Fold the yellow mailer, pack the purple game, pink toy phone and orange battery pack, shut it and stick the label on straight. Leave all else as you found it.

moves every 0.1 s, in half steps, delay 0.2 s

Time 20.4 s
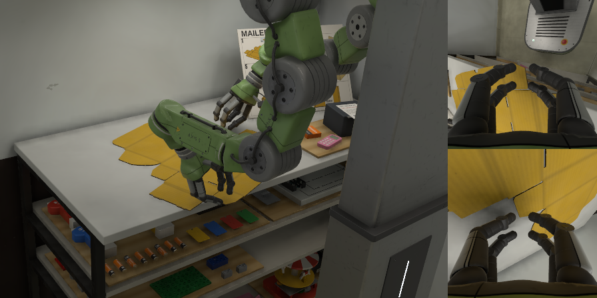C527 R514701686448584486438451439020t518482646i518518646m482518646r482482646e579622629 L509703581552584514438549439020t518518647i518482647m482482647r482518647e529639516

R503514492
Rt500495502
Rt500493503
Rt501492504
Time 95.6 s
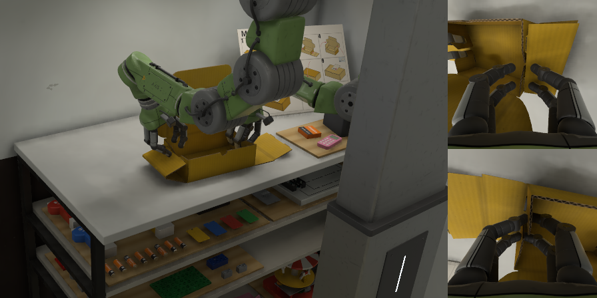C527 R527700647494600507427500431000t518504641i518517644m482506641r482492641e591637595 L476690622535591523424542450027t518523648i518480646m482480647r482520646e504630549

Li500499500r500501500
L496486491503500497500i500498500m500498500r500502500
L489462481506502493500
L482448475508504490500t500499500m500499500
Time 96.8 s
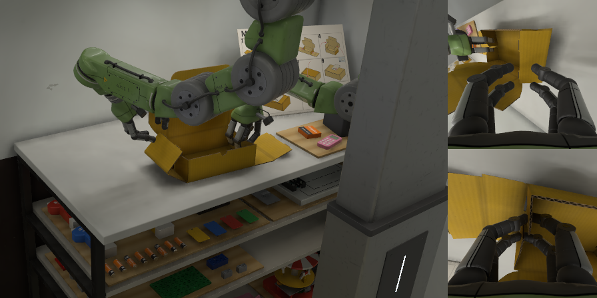C527 R526700647494600507427500431000t518504641i518517644m482506641r482492641e591637595 L463674611558573537438569462028t518522647i518478646m482478647r482522646e490623546

L504498498
hold
hold
L501504497502500499500
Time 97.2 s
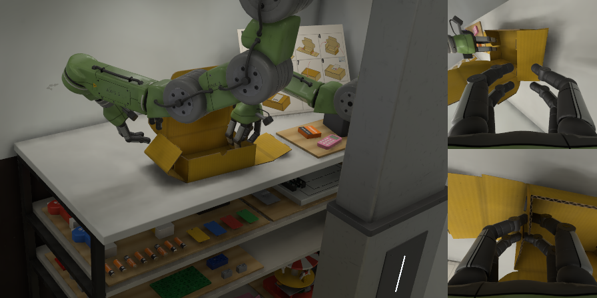C527 R526700647494600507427500431000t518504641i518517644m482506641r482492641e591637595 L462674610559571538440570462028t518522647i518478646m482478647r482522646e490622546

L502528486507500490500
L503552472512500483500
L502568466514500478500
L505574467514500478500
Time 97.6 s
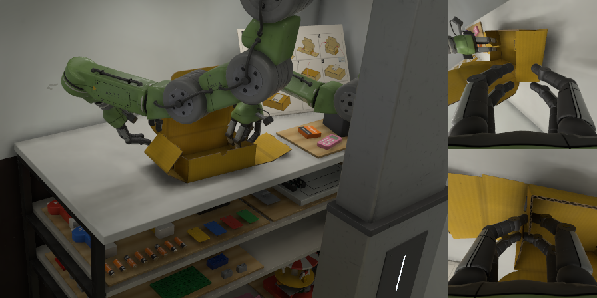C527 R526700647494600507427500431000t518504641i518517644m482506641r482492641e591637595 L462678608563567540443574465028t518522647i518478646m482478647r482522646e488624545

L510568484513498481500
L519556502512498483500
L526534512508500488500
L530514517507500490500
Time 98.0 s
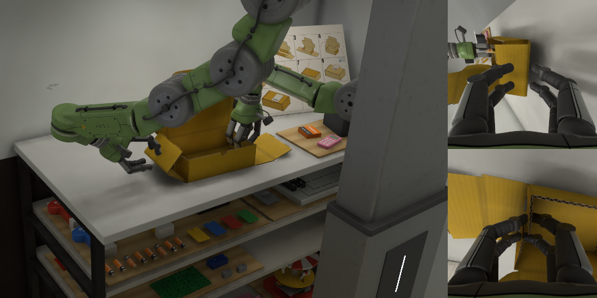C527 R526700647494600507427501431000t518504641i518517644m482506641r482492641e591637595 L463693604572551547457586473028t518522647i518478646m482478647r482522646e478624546

L529502515507500490500
L525496515507498490500
L519488513504498494500
L513480514503500497500
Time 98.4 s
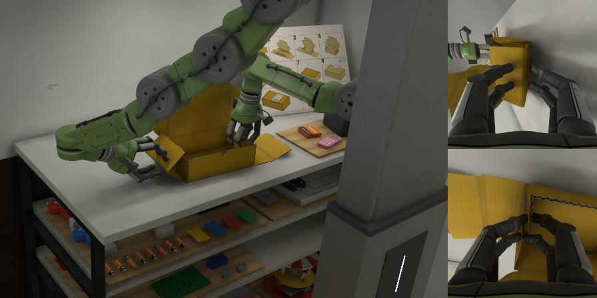C527 R526700647494600507427500431000t518504641i518517644m482506641r482492641e591637595 L470696608577540550466592479028t518522647i518478646m482478647r482522646e475622550

L512476516
L512476521
L515480524496500502500
L515482528496500506500t500500499
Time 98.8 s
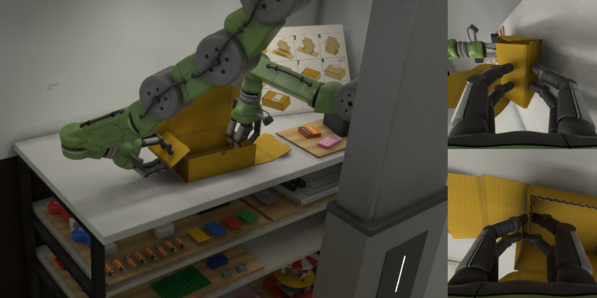C527 R526700647494600507427501431000t518504641i518517644m482506641r482492641e591637595 L472692612577538550467592480028t518522647i518478646m482478647r482522646e479623549

L517484527492500512500
L519488527490500516500
L518490525488500521500t500499500
L518492520487500524500i500501500m500502500r500499500
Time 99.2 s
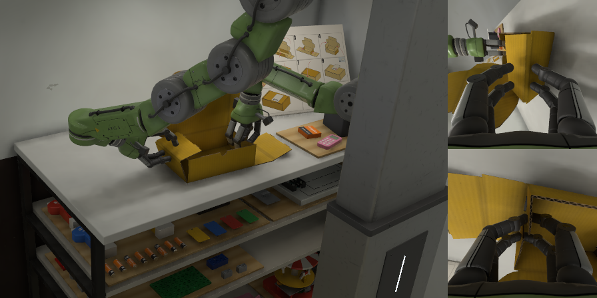C527 R526700647494600507427501431000t518504641i518517644m482506641r482492641e591637595 L475689618574548547459588475029t518522646i518478646m482478647r482523646e487626549

L511496510490498516500t500496499i500506498m500507498r500493498
L506498504t500495499i500508498m500509498r500491498
Lt500494499i500508498m500508498r500491498
Lt500498499i500503499m500502499r500496499
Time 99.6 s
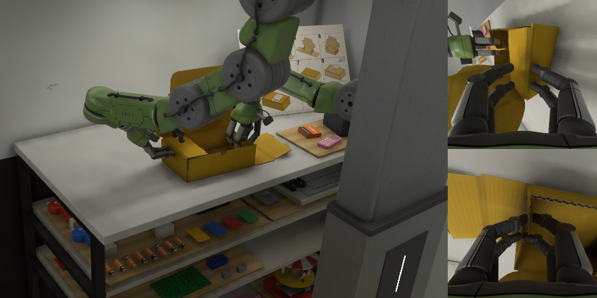C527 R526700647494600507427500431000t518504641i518517644m482506641r482492641e591637595 L477688620567560544450580468021t518520646i518482645m482483645r482519646e494627548

Lt500501500i500499501m500498500r500499500
Lt500503500i500496501m500496501r500501500
L503500501501502502500t500505501i500493502m500492502r500505501
L506500504498502505500r500506502
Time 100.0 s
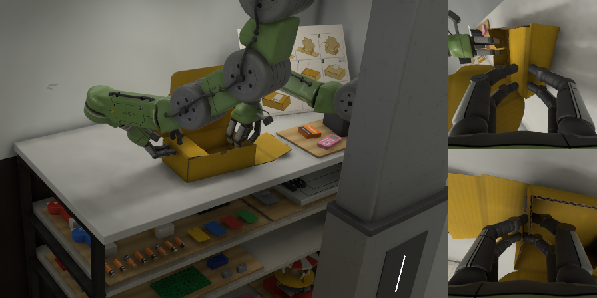C527 R526700647494600507427501431000t518504641i518517644m482506641r482492641e591637595 L477688620567559544450580468017t518518645i518485645m482485645r482517645e494627548

L509498505493500510500t500502501r500506502
L509498505488500517500
L511502504485500525500
L511508504482500528500r500501500
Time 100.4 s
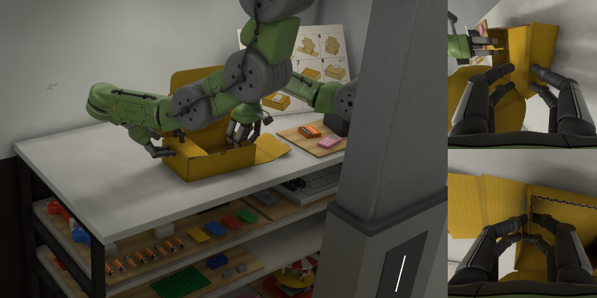C527 R526700647494600507427501431000t518504641i518517644m482506641r482492641e591637595 L478688621563567541444575465027t518522646i518479646m482478646r482523647e496628548

L509514505482500528500r500499499
L507518506484500527500
L508524503485500525500
L508526503483500525500r500499500
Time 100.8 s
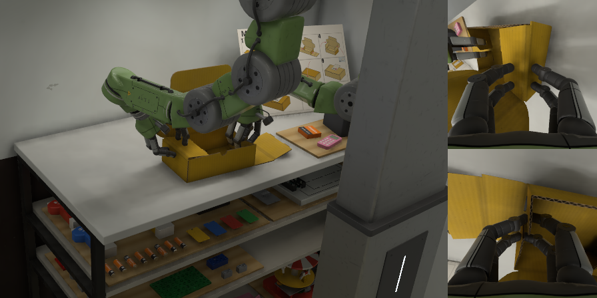C527 R526700647494600507427500431000t518504641i518517644m482506641r482492641e591637595 L479691622549581532431558457027t518522646i518479646m482478646r482523647e503629548

L508528503482500528500
L508530503481500531500
L508528503481500531500m500501500
L508522503481498531500
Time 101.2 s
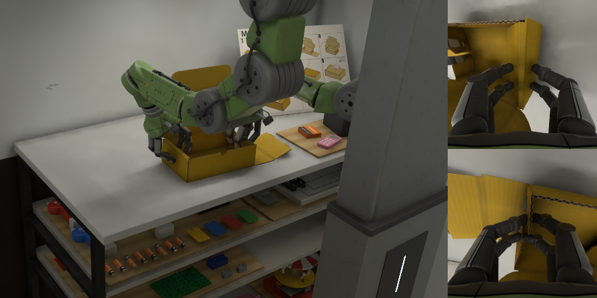C527 R526700647494600507427500431000t518504641i518517644m482506641r482492641e591637595 L479697623531593520422538451029t518522647i518478646m482477646r482522646e507630549

L508516503482498533500
L506512504482500533500
L505508502485500525500r500499500
Lm500501500
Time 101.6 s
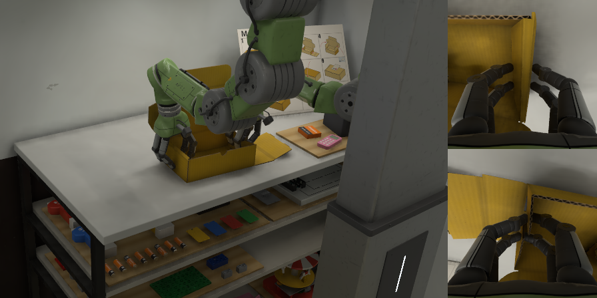C527 R526700647494600507427500431000t518504641i518517644m482506641r482492641e591637595 L480702623508599506416510447029t518523647i518478646m482477647r482523646e511631552

Lt500499500
Lm500501500
Lt500498500i500501501r500498500
Lt500494498i500508498m500508498r500491498
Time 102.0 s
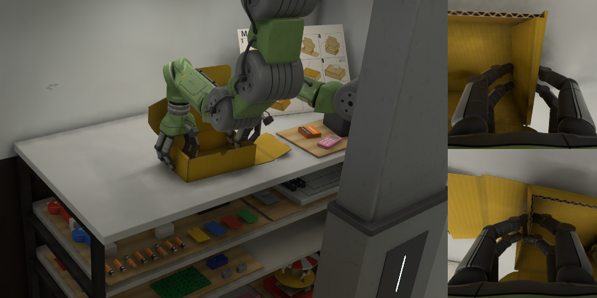C527 R526700647494600507428500431000t518504641i518517644m482506641r482492641e591637595 L480703623501600501416501446029t518523647i518478646m482478647r482523647e512631553

L499500498503500497500t500488496i500517494m500517494r500483494
L497498497507500490500t500483494i500523491m500523491r500477491
L497496497510500484500i500516493m500516493
L496494495515500480500t500487496i500510497m500510497r500481493
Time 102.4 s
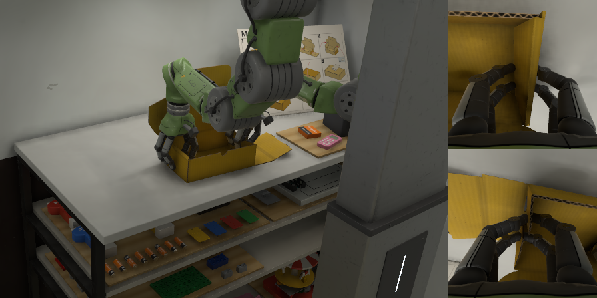C527 R527700647494600507428500431000t518504641i518517644m482506641r482492641e591637595 L480703623503600502416503446014t518517645i518487644m482487644r482517645e512631552

L494492496516502477500t500489496
L492492497516502477500i500510496m500510496
L492492497514500478500i500513494m500513494r500485493
L494494496510500484500
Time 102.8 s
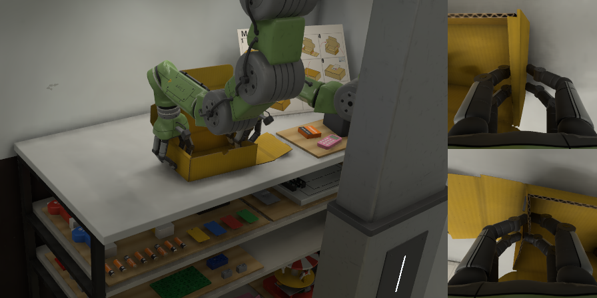C527 R527700647494600507428500431000t518504641i518517644m482506641r482492642e591637595 L479702622520597514418524448005t518511644i518490644m482490644r482511644e509631549

L497498497507500490500
R501504497
L499498498
L502498499498500505500
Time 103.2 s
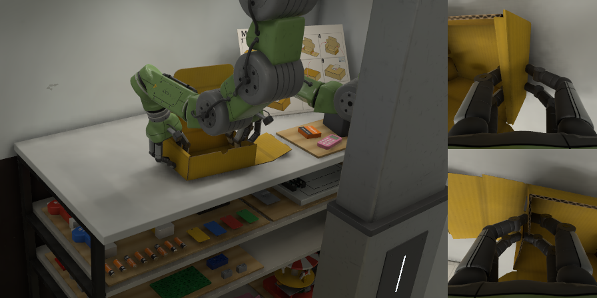C527 R526700647494600507428500431000t518504641i518517644m482506641r482492641e591637595 L478702622527594518420533450005t518511644i518489644m482489644r482510644e507631549

L504500500490500516500
L504502500484500523500
L505504502485500525500
L505504502489500518500
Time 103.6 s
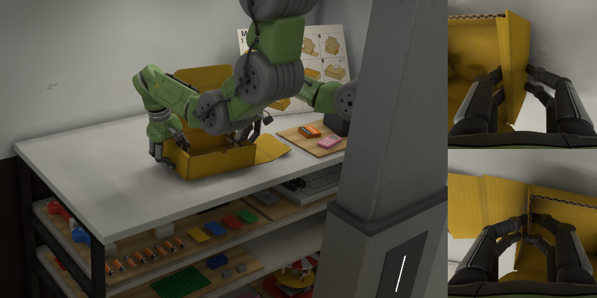C527 R526700647494600507428500431000t518504641i518517644m482506641r482492641e590637595 L478702622520597513418524448005t518511644i518490644m482490644r482510644e509631550

L503500501495500509500
hold
hold
hold
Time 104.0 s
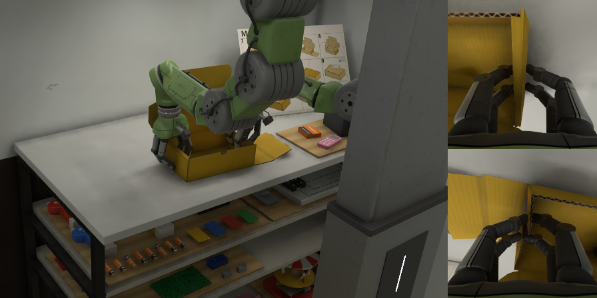C527 R526700647494600507428500431000t518504641i518517644m482506641r482492641e590637595 L478703622509599507416511447004t518511644i518491643m482491643r482511644e510631551

hold
L499500498
L498500496
hold
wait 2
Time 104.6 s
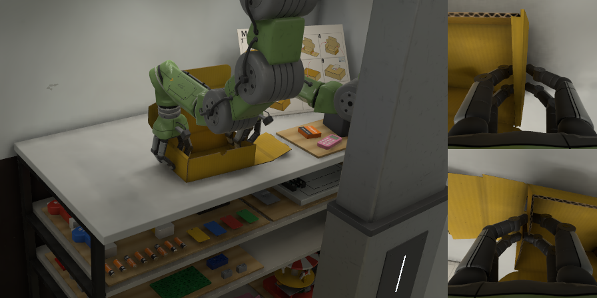C527 R526700647494600507427500431000t518504641i518517644m482506641r482492641e591637595 L478703621509599507416512447005t518511644i518490644m482490644r482511644e510631551

Lt500496498i500506497m500506497r500492497
Lt500501500i500501500m500501500r500499500
Li500499500m500499500r500501500
Lt500501500i500499500m500499500r500501500
Lt500502500i500498500m500498500r500502500
Lt500503500i500498500m500498500r500502500
Lt500503500i500497500m500497500r500503500
Li500497500m500497500
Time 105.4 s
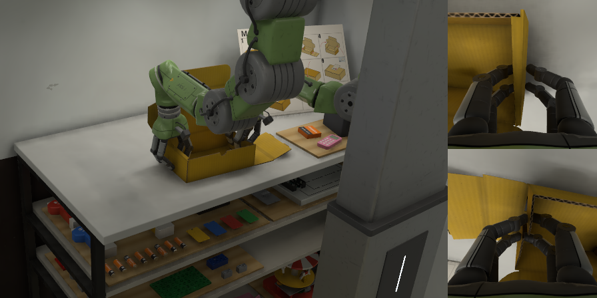C527 R526700647494600507427500431000t518504641i518517644m482506641r482492641e591637595 L478703621509599507416512447012t518514644i518487644m482487644r482514645e510631551

hold
Li500499499m500499499
L503490497496500506500
L506474489490500516500i500501499m500501499
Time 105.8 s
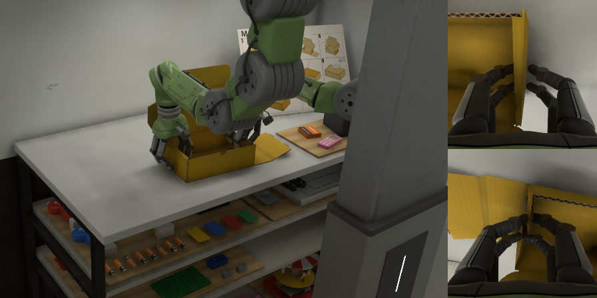C527 R526700647494600507427500431000t518504641i518517644m482506641r482492641e591637595 L478703621509599507416512447017t518516644i518483644m482483644r482516645e510631551

L506448489489500518500i500502499
L503424492i500503499m500502499
L493424490497500503500i500504499m500502500
L479448483r500499499
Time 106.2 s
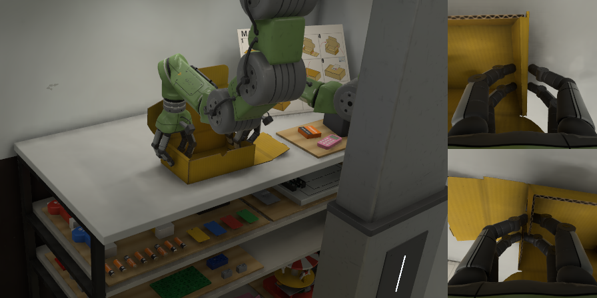C527 R526700647494600507427500431000t518504641i518517644m482506641r482492641e590637595 L478695620500600501415500447018t518516644i518482644m482483644r482517645e513629549

L477476484i500502500
L488500492t500502501i500497502m500498502r500501501
L497514499t500504501i500495502m500496502r500503501
L502518499i500495502m500495502r500504501
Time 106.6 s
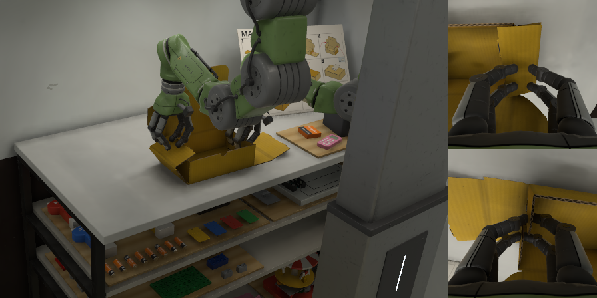C527 R526700647494600507428500431000t518504641i518517644m482506641r482492641e590637595 L474686617499600501415500447015t518517645i518485644m482484644r482517645e512628549

L504516498t500502501
L504514498m500496502
L501518497m500495502
L501520497i500497502
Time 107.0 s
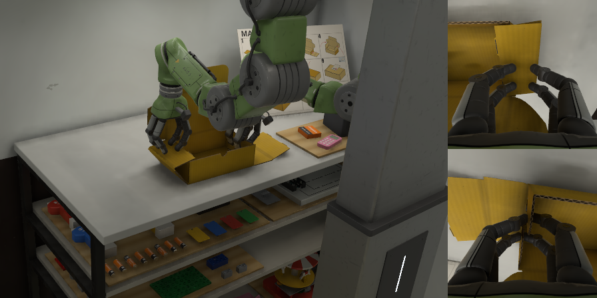C527 R526700647494600507427500431000t518504641i518517644m482506641r482492641e590637595 L475688617499600501415500447021t518520646i518483644m482483644r482520646e512628549

L501520497i500496503m500493503
L500520496i500495503
L500520496i500494504m500491504
Li500493504
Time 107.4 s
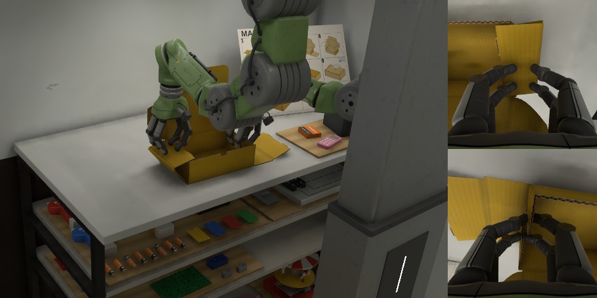C527 R527700647494600507427500431000t518504641i518517644m482506641r482492641e590637595 L475689617499600501415500447021t518520646i518483644m482483644r482520646e512628549

Lm500490504
L501522497i500492504m500490504
L501526497i500491505m500489505
L501530497m500488505
L501534497i500490505
L501536497i500489505m500487505
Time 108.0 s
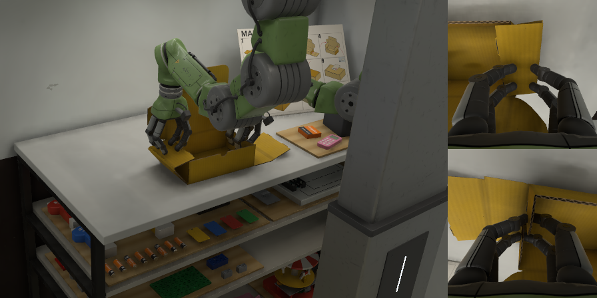C527 R527700647494600507427500431000t518504641i518517644m482506641r482492641e590637595 L475689617499600502415500447021t518520646i518483644m482483644r482520646e511628549

Li500488506m500486505
Lm500485505
Li500487506m500484505
Li500486507m500484506
L502516495i500485507m500483506e505510496
L502480495498498501500m500482506e505502496
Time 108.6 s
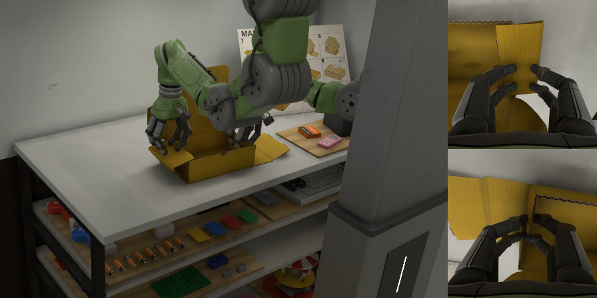C527 R527700647494600507427500431000t518504641i518517645m482506641r482492641e590637595 L475689617500600502415501447021t518520646i518483644m482483644r482520646e511628549

L500464491503500492500i500485505e498496492
L491466486511500482500i500495500m500496500
L485482476516500473500i500507496m500509497
L483494473519500469500t500501500i500509496m500511497r500501501
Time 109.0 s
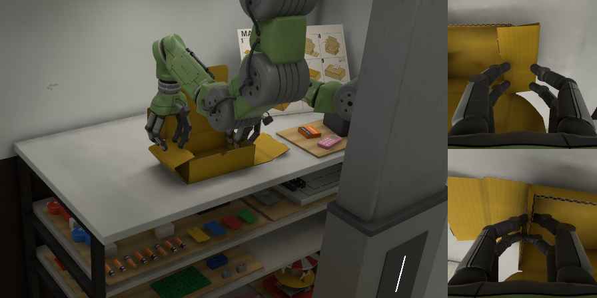C527 R526700647494600507428500431000t518504641i518517644m482506641r482492641e590637595 L473683616507600505416509447035t518520646i518469651m482467650r482521646e510628548

L482498475521500468500
L481502478521500468500t500501500i500503499m500504499
L481502478519500469500
L483504477520500471500t500501500
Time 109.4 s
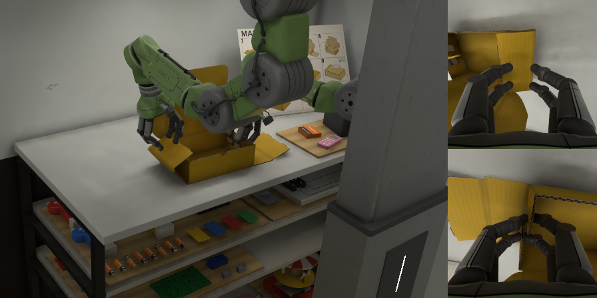C527 R526700647494600507428500431000t518504641i518517644m482506641r482492641e591637595 L470682611530593520421536450028t518521646i518477647m482477647r482522647e506627544

L485508478520500471500
L487512477519500469500
L491522480519502469500
L494534483519502469500
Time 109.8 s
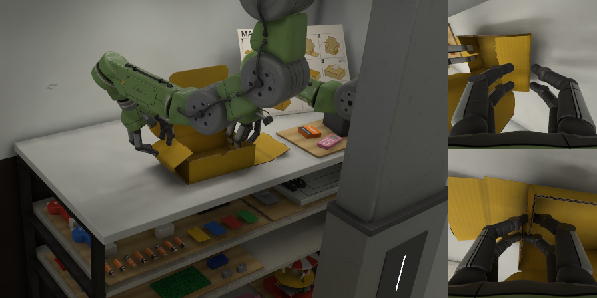C527 R526700647494600507428500431000t518504641i518517644m482506641r482492641e591637595 L467684607550580532432560457028t518522646i518478647m482478647r482522647e499627542

L497540484519500469500
L500542485519498469500
L509536491520498471500
L520526504517500475500
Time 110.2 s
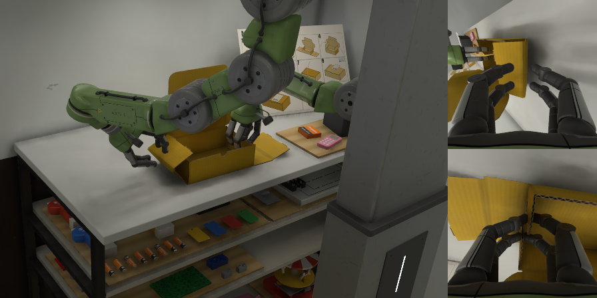C527 R526700647494600507428500431000t518504641i518517644m482506641r482492641e591637595 L466690604566563541446578467028t518522646i518478647m482478647r482522647e488626544

L526514512513500481500
L525500517509500487500
L523488520505500491500
L516480526503500497500
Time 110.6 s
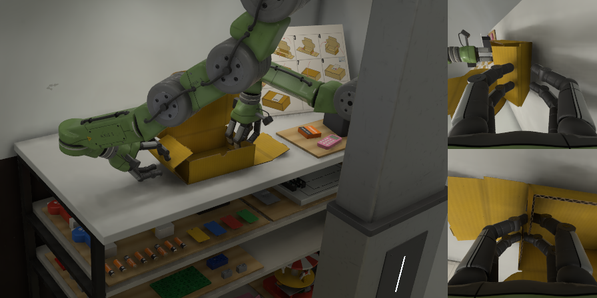C527 R526700647494600507428500431000t518504641i518517644m482506641r482492641e591637595 L470695605576544548462590477028t518522646i518478647m482478647r482522647e481624547

L512478530
L510480535499500503500
L509482538495500509500
L512486536491498513500
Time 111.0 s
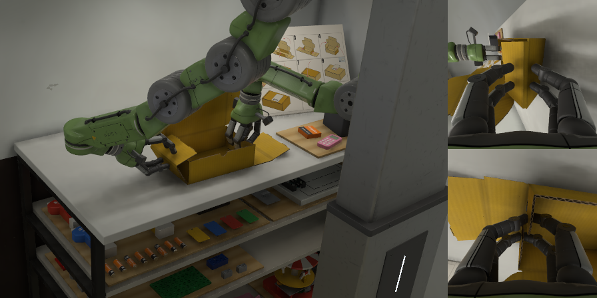C527 R526700647494600507428500431000t518504641i518517644m482506641r482492641e591637595 L473691611577541549464591479028t518522646i518478647m482478647r482522647e482624549

L515488533489498518500
L517490527488500521500
L515494517489500518500
hold
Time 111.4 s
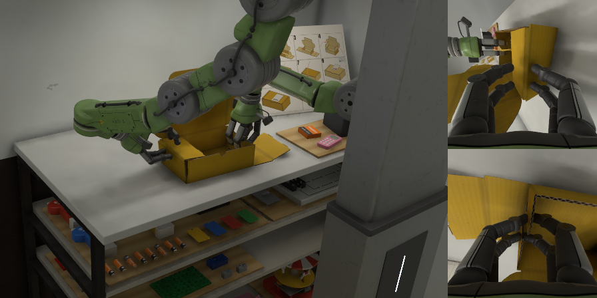C527 R526700647494600507427500431000t518504641i518517644m482506641r482492641e591637595 L475689619571554545454584472028t518522646i518478647m482478647r482523647e490626549

hold
hold
L499498498499500503500t500501500i500498500m500498500r500500499
L501498497497500508500
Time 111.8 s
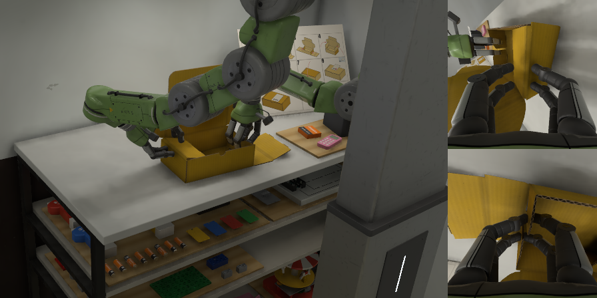C527 R526700647494600507427500431000t518504641i518517644m482506641r482492641e591637595 L476688620568559543449580469028t518522646i518478647m482478647r482523647e492626549

L504498500491500515500i500499500
L508500503486500522500
L511504504483500525500t500501501
L511510504482500528500
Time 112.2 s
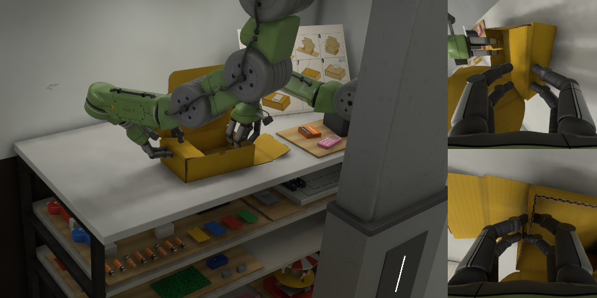C527 R526700647494600507427500431000t518504641i518517644m482506641r482492641e591637595 L476688620562567540443574465030t518523646i518477647m482477647r482523646e496627548

L509516505484500527500r500500501
L508522503485500525500
L508526503483500525500r500500501
L508528503482500528500
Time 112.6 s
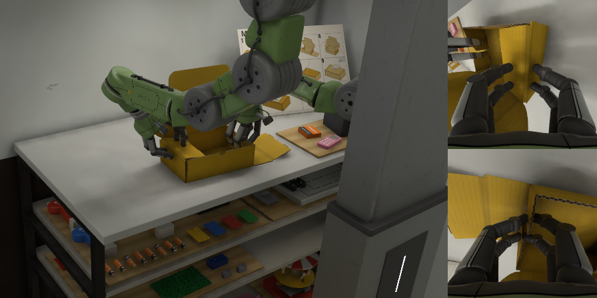C527 R526700647494600507427500431000t518504641i518517644m482506641r482492641e591637595 L477692621547583531430556456031t518524647i518477647m482476647r482523646e502628548

L508528503483498530500
L508526503481498531500
L508524503481500531500
L506520504481500531500
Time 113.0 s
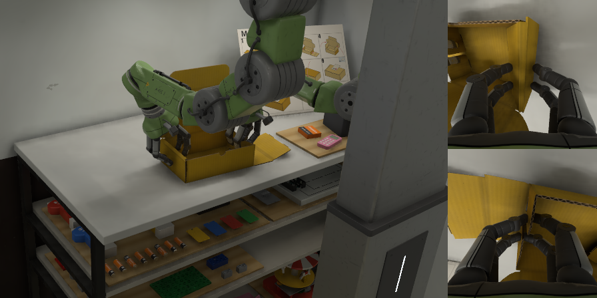C527 R526700647494600507427500431000t518504641i518517645m482506641r482492641e591637595 L478699622526595517420531449032t518524647i518476647m482476647r482523647e507630549

L505516502479500532500m500501500
L505510502483500530500
L504504500490500520500
hold
